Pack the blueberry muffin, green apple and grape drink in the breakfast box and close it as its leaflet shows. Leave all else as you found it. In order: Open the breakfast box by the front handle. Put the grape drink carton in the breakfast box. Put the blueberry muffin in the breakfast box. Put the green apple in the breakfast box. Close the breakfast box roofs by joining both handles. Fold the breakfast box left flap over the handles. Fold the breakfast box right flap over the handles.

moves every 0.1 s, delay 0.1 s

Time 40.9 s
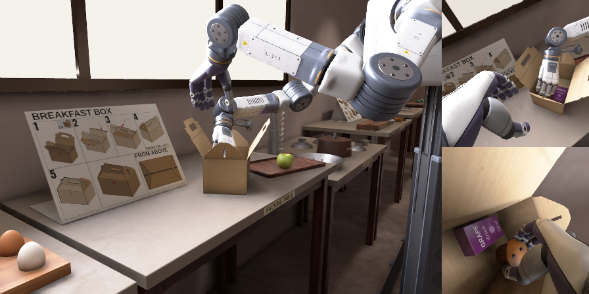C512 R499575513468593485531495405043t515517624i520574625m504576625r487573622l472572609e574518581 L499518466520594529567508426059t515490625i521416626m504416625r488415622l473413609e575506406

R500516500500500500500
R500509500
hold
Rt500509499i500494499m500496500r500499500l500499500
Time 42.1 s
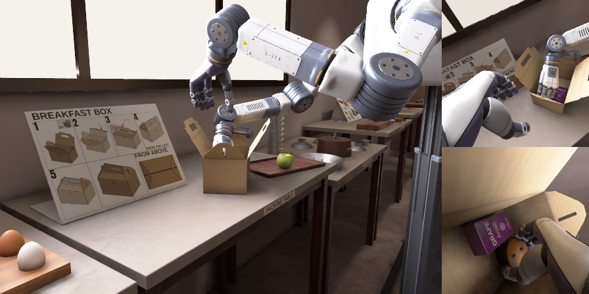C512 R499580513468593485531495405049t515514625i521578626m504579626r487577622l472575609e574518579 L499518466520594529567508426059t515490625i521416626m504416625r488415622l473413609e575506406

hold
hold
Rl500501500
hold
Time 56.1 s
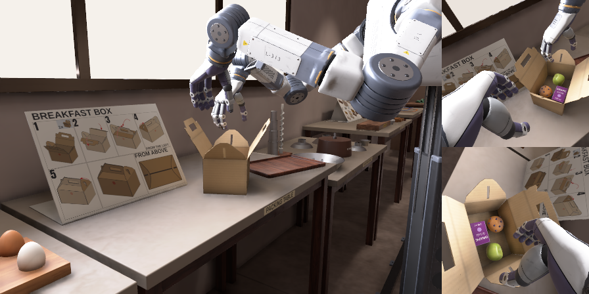C512 R511537534522597514419526447071t515504625i521589625m504589626r487590622l472591608e573511597 L499518466520594529567508426059t515490625i521416626m504416625r488415622l473413609e575506406

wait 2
R504495499498504504500t500509499i500487500m500488499r500488500l500487501 L495501513499496500500t500489500i500511500m500512500r500512500l500511500
R510490499496508508500 L489502526498491500500
R514487500494511511500t500510500i500488500m500488500r500488500l500488500 L485503537497488500500t500489500i500511500m500512500r500512500l500509499
R516486502493512512500t500511500i500488500m500488500r500488500l500491499 L483503541496486501500t500489500i500509500m500511500r500511500l500509499
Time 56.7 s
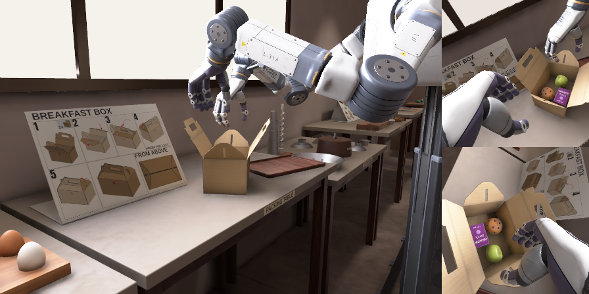C512 R513534533516598510414518452052t515511624i521578625m504579625r487579622l473579610e577514600 L496518472518594529572507431040t515481625i521426626m504426625r488425622l473423610e571507410

R518488503492512512500t500511500i500488500m500489500r500488500l500490500 L482504543496486501500t500490500m500505500r500505500l500509500
R519491506493513513500t500510500i500493500m500493500r500494500l500495500 L482505542496486501500t500496500i500507500m500505500r500505500l500505500
R520495512493513513500t500510500i500495500m500495500r500495500l500495500 L482507542496485500500t500499499i500503499r500503500l500503500
R521498518493513513500t500502500m500499500 L482508542496485500500t501495498i500505499m500504499l500502500
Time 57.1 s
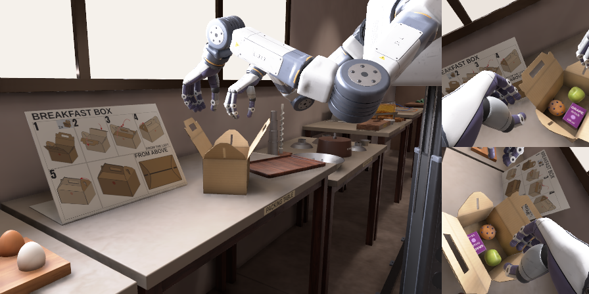C512 R520530535499600498405498467029t515523624i521566625m504567625r487568622l473570609e587521606 L489520488512596526584504446023t515472625i521434626m504434626r488433622l473431609e564509421

R522501522492513513500t501513497i499490498m500495499 L482508543496485500500t500498500i500501500m500501500
R522503524492512513500t500504499i500498499m500499500 L482509543496485501500
R522504524493512512500t501513497i500494498m500497499 L483511542496485501500
R523506523493513512500t500499501i500503501m500500501 L483512541496486501500
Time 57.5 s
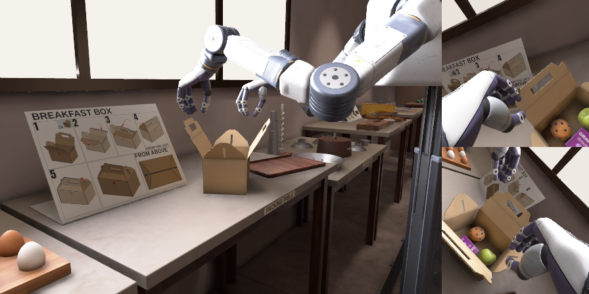C512 R528530543480597489404478485015t516533623i521560624m504564625r487565622l473567609e605527615 L482524505507597523593501464020t515471624i521436626m504436625r488435622l473433609e557509436

R522512516493513513500t500505499i500498500m500498500 L483512540496486500500
R520519509493512513500t499493502i500505502m500501501 L484511538496487500500
R516523501494510511500i500504501e545513496 L487510532497489500500
R512522497496508508500e534510493 L490508524497492501500
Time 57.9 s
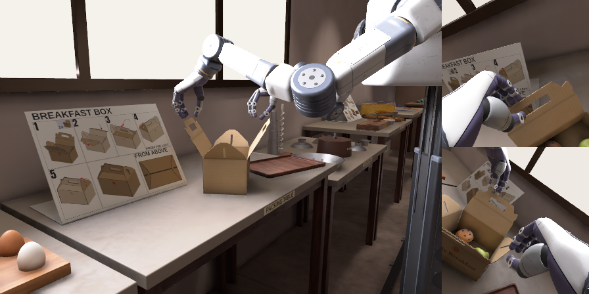C512 R535535549461591485408461505014t515533623i521562625m504563625r487565622l473567609e625532617 L475528521504598519598500482020t515471625i521436626m504436626r488435622l473433609e552508452

R506514496e519506493 L494505512498495501500
R502506497499502502500e508503496 L497502504
Re501501499
R500500500500500500500 L500500500
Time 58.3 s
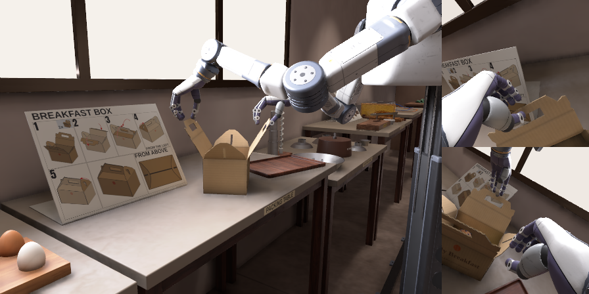C512 R537539548455588485411456511020t515530624i521564626m504564626r487565622l473567609e630534616 L473530525502599517599500488020t515471625i521436626m504436626r488435622l473433609e552507456

hold
R498502494 L502503500500500499500
R495505482 L505510499500500498500
R492507471 L507515499500500496500
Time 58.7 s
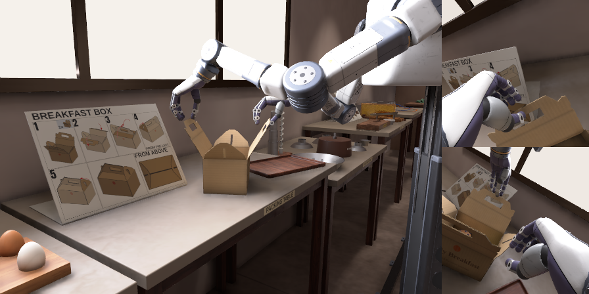C512 R537540546455588485411456511020t515530624i521564626m504564626r487565622l473567609e629535613 L473531525503599517599499488020t515471625i521436626m504436626r488435622l473433609e552508456

R492507467 L507516498500500495500
R492506466 L507515499499500494500
R493505466e486510470 L507514499499500494500
R493504466 L508514500499500494500
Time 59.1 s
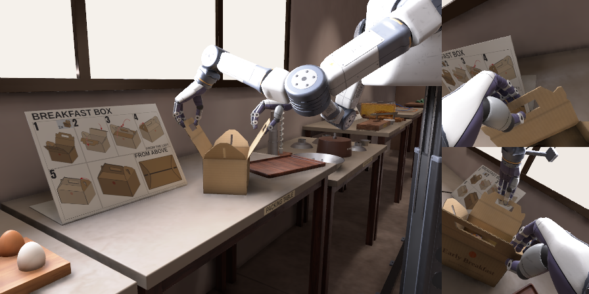C512 R534543533455588485411456511020t515530624i521564626m504564626r487565622l473567609e624540600 L476537525509598516599492488020t515471625i521436626m504436626r488435622l473433609e553509457

R493504467 L508513499499500494500
R493504468 L509512499499500494500
R494505470 L509510498500500494500
R493503478500500499500 L511507499500500494500
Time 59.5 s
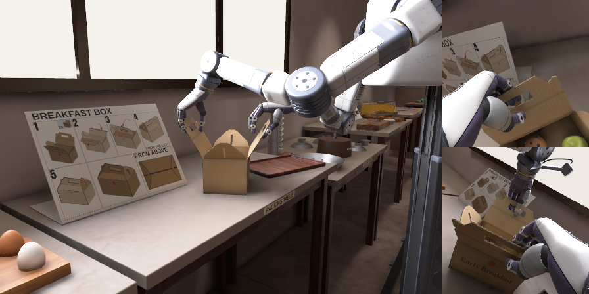C512 R531544520455588485411456511020t515530624i521564626m504564626r487565622l473567609e620543588 L480542524517597515598484488020t515471625i521436626m504436626r488435622l473433609e554510457

R488499490 L513502498499500494500
R484496499500500498500e483496498 L515498498499500493500
R482495503499500498500 L516497499499500491500
R482496503499500498500 L516499499499500489500
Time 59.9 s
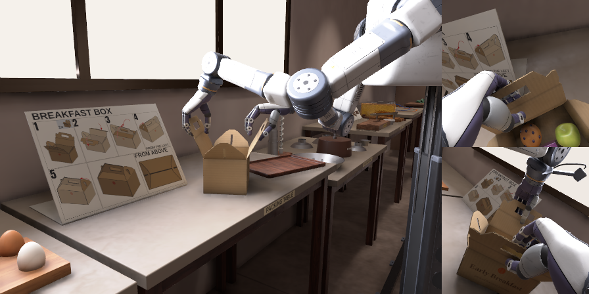C512 R526544516457589485410458511021t515529624i521564626m504564626r487565622l473567609e614542585 L486543524526595514596476488020t515471625i521436626m504436626r488435622l473433609e554511457

R482498503 L516500498498500489500
R482500503 L515502496498500490500
R483503505501500502500t500502500 L515503495499500491500
R484504507501500504500 L514505493499500492500e501501494
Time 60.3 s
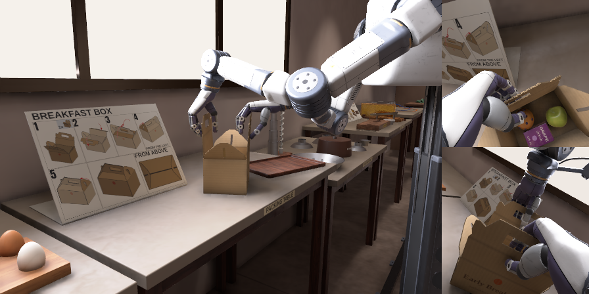C512 R519543517458589484409459511022t515528625i521564626m504564626r487565622l473567609e610541584 L492543522539591512592462489020t515471625i521436626m504435626r488435622l473433609e554511458

R485507509501500506500 L514506492499500492500m500501499e499498489
R486509510501500509500t499504499 L513509490499500492500e498497487
R487512512501501511500t497505499 L512512488499500492500
R489513512502501514500t495506499 L511513489499500492500m499505499
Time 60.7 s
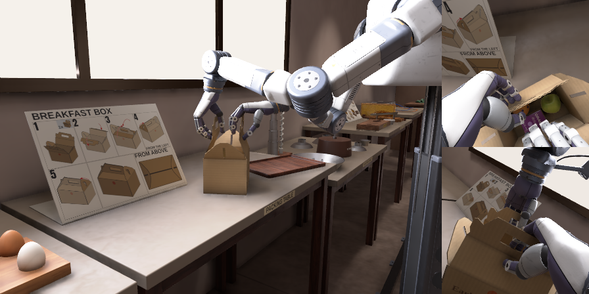C512 R514544520450585485413451510023t519526625i521564626m504564626r487565622l473567609e610540587 L498544520548587512588454489023t515472625i521436626m504432626r488434622l473433609e554510454

R491514510502501515500t494507499 L510514490499499492500m499505499r500501499
R493515507502501517500t493507498l500499500 L508515492499499493500t500498499m499506499
R495515505502501518500t494505498e517505500 L506516493499500495500
R497516503503500517500t495503499 L505517495499500495500
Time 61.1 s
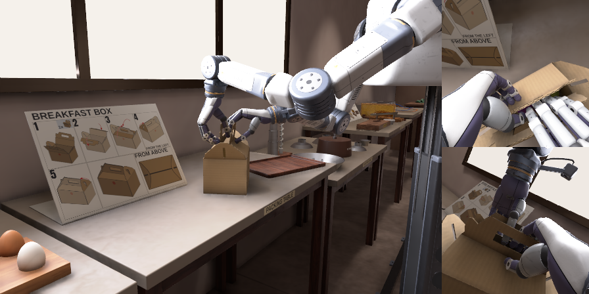C512 R510548523434574487425435510017t515532624i521565626m504564625r488564622l472567609e617542588 L502548517554583511584447490019t515471624i521436626m504438624r488436621l473433609e555512453

R496518502503500514500t496499500i500498500 L506520497m500500501r500499501
R496517502502500509500t497497501i500499500m499504501 L505520498499500496500t500501501m500498502
Rt498495501m499505501r500504501 Lt499504501m500497501r499498502
R497500501499500498500t498493502m499506502r500506501 L502503499500500501500t499507502i500499500
